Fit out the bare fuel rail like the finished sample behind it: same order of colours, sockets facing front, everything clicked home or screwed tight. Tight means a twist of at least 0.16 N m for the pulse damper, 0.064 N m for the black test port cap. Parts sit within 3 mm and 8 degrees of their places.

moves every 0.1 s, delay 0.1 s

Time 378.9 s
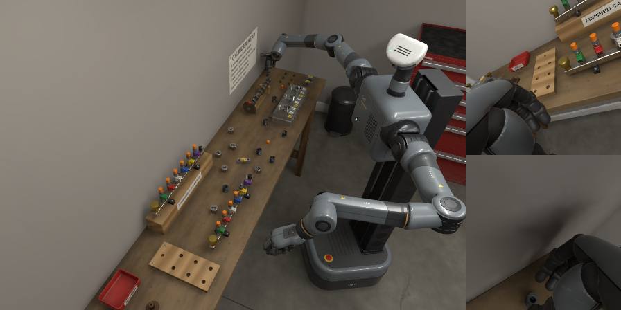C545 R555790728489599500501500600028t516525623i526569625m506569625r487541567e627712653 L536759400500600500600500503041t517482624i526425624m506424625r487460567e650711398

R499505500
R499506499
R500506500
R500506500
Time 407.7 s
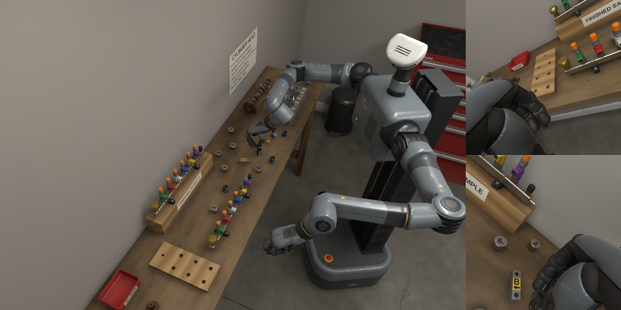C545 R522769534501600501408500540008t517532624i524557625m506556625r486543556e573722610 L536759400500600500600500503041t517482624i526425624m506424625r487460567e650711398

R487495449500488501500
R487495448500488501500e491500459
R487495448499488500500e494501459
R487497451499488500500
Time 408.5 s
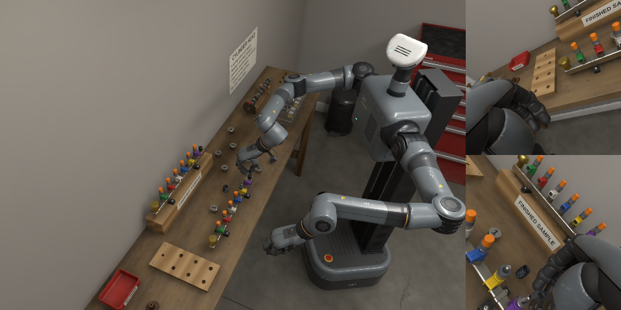C545 R511767495500600501400500509008t517531624i524557625m506556625r486543556e567720577 L536759399500600500600500503041t517482624i526425624m506424625r487460567e650711398

hold
hold
hold
hold
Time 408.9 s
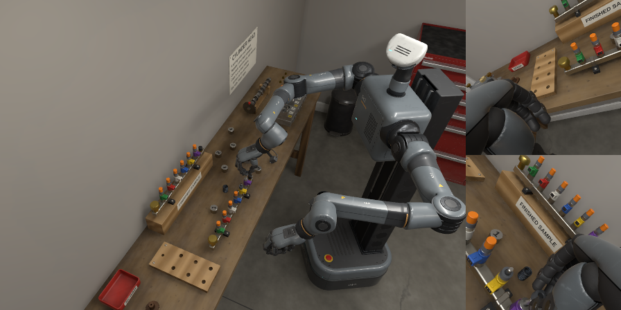C545 R511768495500600500400500510008t517531624i524557625m506556625r486543556e567720576 L536759400500600500600500503041t517482624i526425624m506424625r487460567e650711398

R500501500
R500503501
R500505501
R500506500
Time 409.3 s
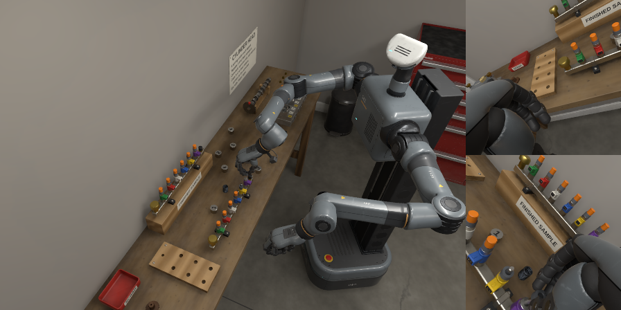C545 R511769495500600500400500510008t517531624i524557625m506556625r486543556e567721576 L536759400500600500600500503041t517482624i526425624m506424625r487460567e650711398

R500506500
R500505500
R500505500
R500506500
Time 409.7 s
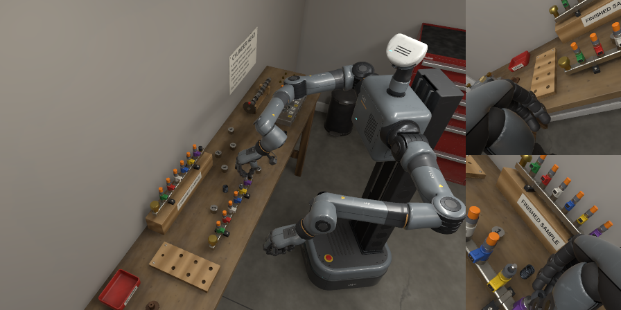C545 R510771495500600500400500510008t517531624i524557625m506556625r486543556e567722576 L536759400500600500600500503041t517482624i526425624m506424625r487460567e650711398

R500506501
R500506501
R500505500
R500505500
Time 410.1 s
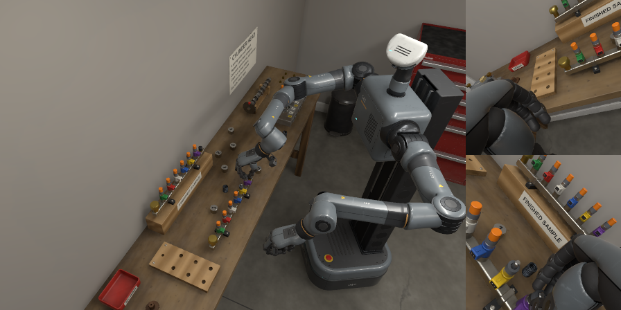C545 R510774495500600500400500510008t517531624i524557625m506556625r486543556e567723576 L536759400500600500600500503041t517482624i526425624m506424625r487460567e650711398

R500506500
R500506500
R500505500
R500500500
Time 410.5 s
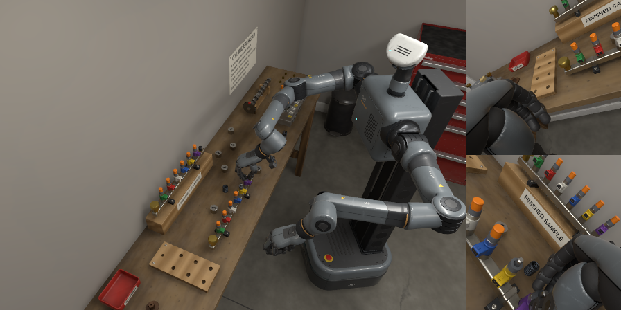C545 R510776495499600500400499510008t517531624i524556624m506556624r486543556e567724576 L536759400500600500600500503041t517482624i526425624m506424625r487460567e650711398

hold
hold
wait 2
R500500501
Rt500513496i500495498m500492496
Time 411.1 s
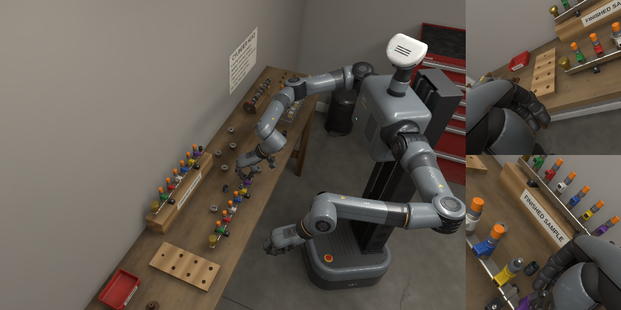C545 R510775495500600500400500510008t517531624i524556625m506556624r486543556e567723576 L536759400500600500600500503041t517482624i526425624m506424625r487460567e650711398

Rt500503499i500499499m500498499
R500499500t500499500i500501500m500501500
Rt500499500i500501500m500501500
R500498500t500499500i500502500m500502500
R500497500t500498500i500502500m500502500
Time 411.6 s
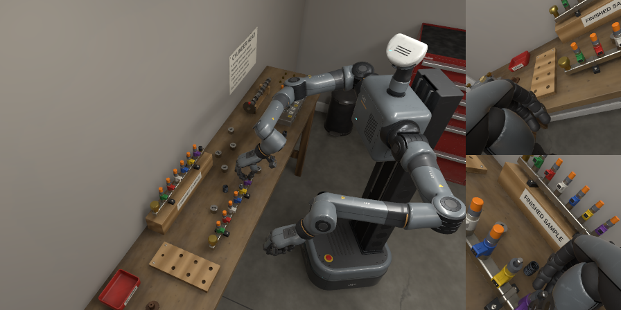C545 R510775495500600500400500510012t517529624i525558625m506557625r486543556e567723576 L536759400500600500600500503041t517482624i526425624m506424625r487460567e650711398

R501495504t500494500i501509500m500510500r500499503
R504491516500501500500t500490500i501512500m500513500r500498506
R507490529500503500500t500494500r500497506
R509495543499505500500t500499500r500498506
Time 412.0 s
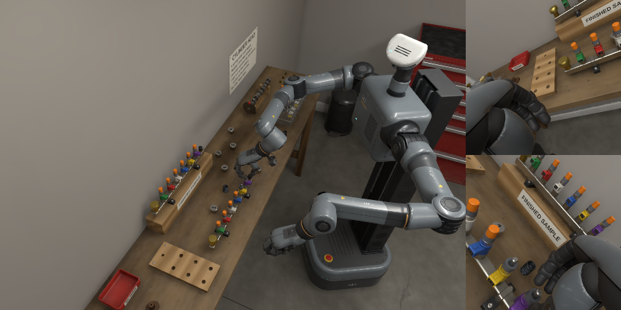C545 R511773497500600500401500510027t517523624i525566625m506567625r487542559e567722579 L536759399500600500600500503041t517482624i526425624m506424625r487460567e650711398

R511501551499505500500r500499505e505503547
R512503554500506499500e509505548
R512503553501506499500
R511503553501506499500
